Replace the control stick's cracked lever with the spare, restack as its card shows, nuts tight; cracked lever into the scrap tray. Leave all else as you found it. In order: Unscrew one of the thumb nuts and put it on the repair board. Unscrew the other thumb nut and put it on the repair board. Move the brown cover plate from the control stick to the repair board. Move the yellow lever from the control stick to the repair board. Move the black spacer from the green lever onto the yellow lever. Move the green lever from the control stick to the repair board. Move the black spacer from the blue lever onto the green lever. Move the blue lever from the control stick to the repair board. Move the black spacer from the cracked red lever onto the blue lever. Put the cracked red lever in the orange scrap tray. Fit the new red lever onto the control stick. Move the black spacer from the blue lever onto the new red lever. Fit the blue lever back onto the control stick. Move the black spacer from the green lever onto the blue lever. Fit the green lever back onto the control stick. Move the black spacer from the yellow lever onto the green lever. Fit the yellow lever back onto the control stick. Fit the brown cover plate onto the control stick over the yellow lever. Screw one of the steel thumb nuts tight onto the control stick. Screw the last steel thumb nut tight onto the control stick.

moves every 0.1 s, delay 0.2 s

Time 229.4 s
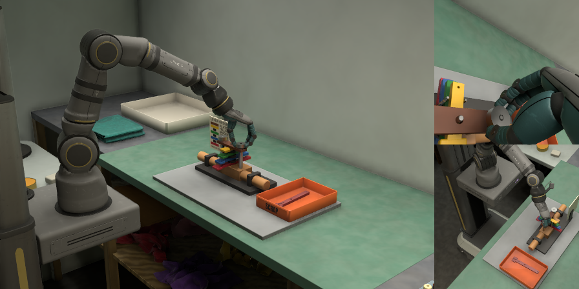C520 R516642643500600500600500501020t512522604i520554605m505555605e427565603

Ri499492498m500491497
hold
R500500500500509500500
R500500500500525500500
R500500500500540500500
R500500500500549500500t502517495i498491497e523512518
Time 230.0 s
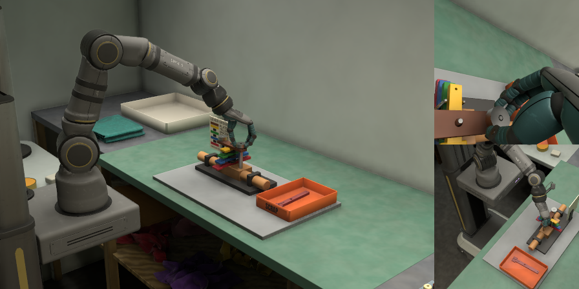C520 R516642643500600500600500493020t513521604i520554605m505554605e428565604

R500500500499543500500t502519494i498490496m499489495
R500500500499528500500t502522493i498489496m499488495
Rt502523492i498489496
Rt502516496i499492498m500491497
hold
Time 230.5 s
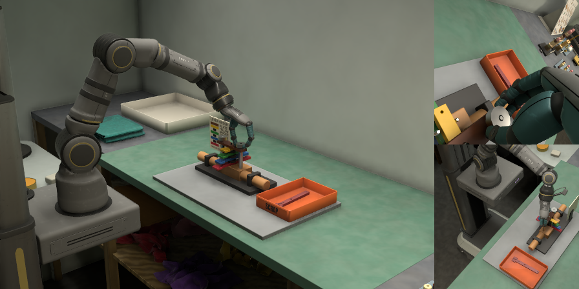C520 R516642643500600500583500444020t513522604i520554605m505554605e435569609

hold
R500500500500517500500m500491496
R500500500500534500500
R501500500500547500500
R500500501500548500500t501517495
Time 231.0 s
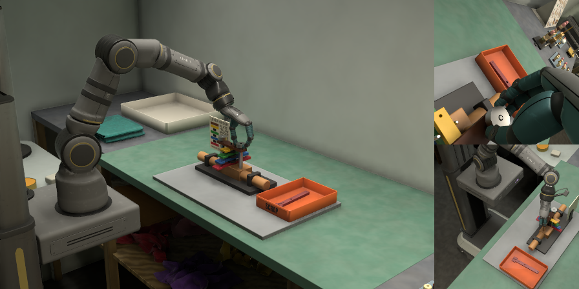C520 R516642643500600500579500438020t513521604i521554605m505554605e436570611

R500500501500535500500t502520494i498491497m500490496
Rt503522493i498489497m500488495
R500500500500507500500t504523492i498489496
Rm499487494
hold
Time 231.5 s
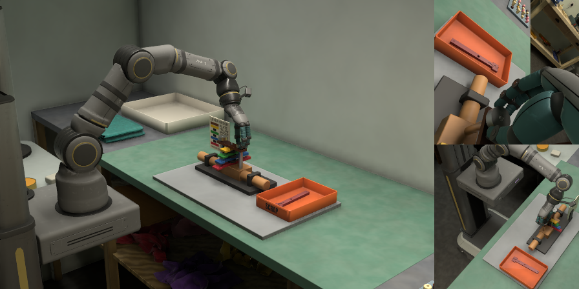C520 R516642643500600500534500406020t511522604i521554605m505555605e445578619

hold
R500500500500513500500
R500499500500525500500
R500499500500535500500
R500500500500536500500t504516495i498492497m500490496
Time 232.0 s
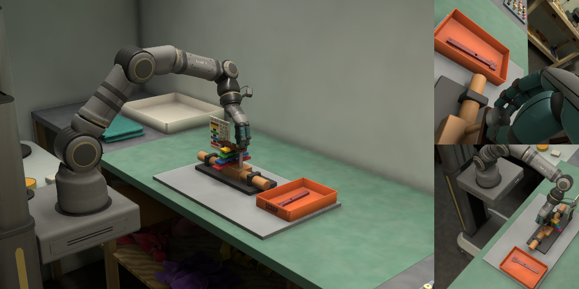C520 R516642643500600500530500405019t512522604i521554605m505554605e446579619

R500500500500526500500t505518494i498491497m500489495
Rt506520494i498490497m500488495
R500499501500505500500t506523492i497489496m499486494
hold
hold
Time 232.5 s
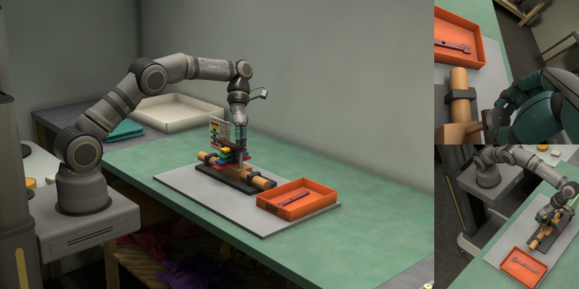C520 R516642643500600500489500401020t511522604i521554605m506555605e453588624

hold
R500500500500507500500
R500500500500513500500
R500500500500512500500
hold
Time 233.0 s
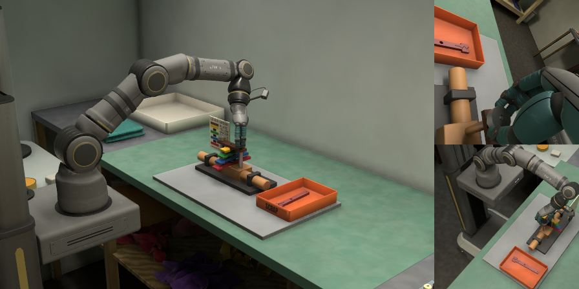C520 R516642643500600500487500401020t511522604i520554605m504555605e453588624

R499499500500503500500
Rt508522493
hold
hold
R500499501t504512497i499494498m500493497
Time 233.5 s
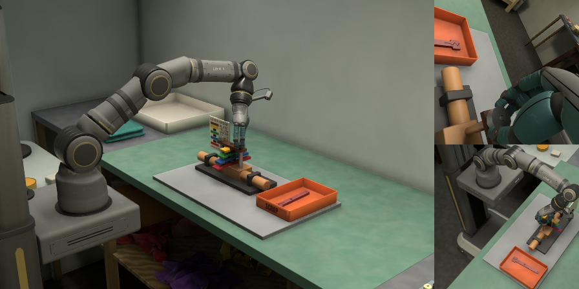C520 R516642643500600500476500403020t511522604i520554605m504555605e455591625

Rt499500500i500499500m500500501
Rt499499500i500501500m500501500
R500499500t500499500i500501500m500501500
R500499500t501498500i499502500m500501499
Rt501497500i499502500m500502500
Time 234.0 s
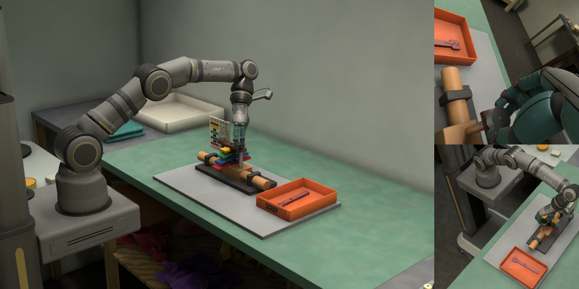C520 R516642643500600500476500403023t510521604i520556605m504557606e455591625

Rt501493500i500508500m500508500
R500499500500496500500t501494500i500509500
R500500500500479500500t501496500i500505500m501505500
R500500499500460500500t501499500
R500499499500445500500t501500500e468455477
R499499499500438500500
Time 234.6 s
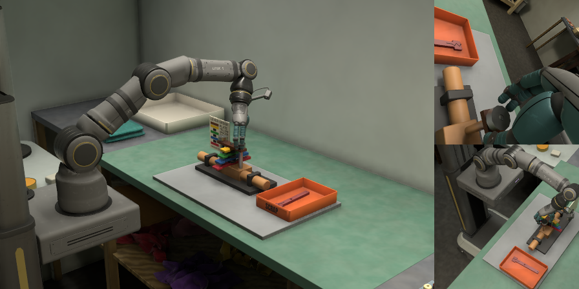C520 R516642643500600500488500401039t512514604i520565605m505565606e451586624

R500499500500436500500
R499499501500436500500
R499500500500436500500
R499500500500436500500
R499500500500436500500
